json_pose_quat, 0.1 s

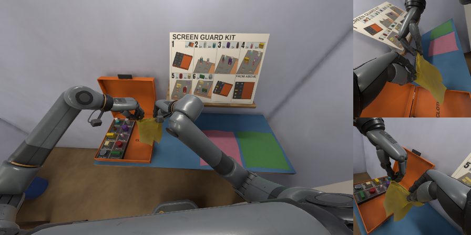R 480 53 299, 5 37 -93, 92 34 19, 0, tips 17 40 125, 24 54 126, 6 51 126, -13 47 121. L 493 148 295, 11 -11 -99, -44 89 -15, 0, tips 19 -49 122, 25 -64 123, 6 -49 125, -13 -51 121. Base. Head -5 50. Camera 127 -7 717, 64 -6 -77, -9 -100 0
{"right": {"position": [0.480, 0.053, 0.299], "rotation": [0.085, -0.548, -0.814, -0.172], "gripper": 0.000, "thumb": [0.017, 0.040, 0.125], "index": [0.024, 0.054, 0.126], "middle": [0.006, 0.051, 0.126], "ring": [-0.013, 0.047, 0.121]}, "left": {"position": [0.493, 0.148, 0.295], "rotation": [0.040, -0.230, 0.970, -0.068], "gripper": 0.000, "thumb": [0.019, -0.049, 0.122], "index": [0.025, -0.064, 0.123], "middle": [0.006, -0.049, 0.125], "ring": [-0.013, -0.051, 0.121]}, "base": [0.000, 0.000, 0.000], "head": [-0.087, 0.874]}

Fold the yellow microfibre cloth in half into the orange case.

{"right": {"position": [0.476, 0.064, 0.299], "rotation": [0.089, -0.548, -0.814, -0.169], "thumb": [0.018, 0.054, 0.120], "index": [0.023, 0.045, 0.123], "middle": [0.006, 0.044, 0.123], "ring": [-0.013, 0.048, 0.121]}, "left": {"position": [0.489, 0.160, 0.294], "rotation": [0.031, -0.243, 0.967, -0.069], "thumb": [0.019, -0.065, 0.115], "index": [0.025, -0.058, 0.122], "middle": [0.006, -0.041, 0.122]}, "head": [-0.085, 0.873]}
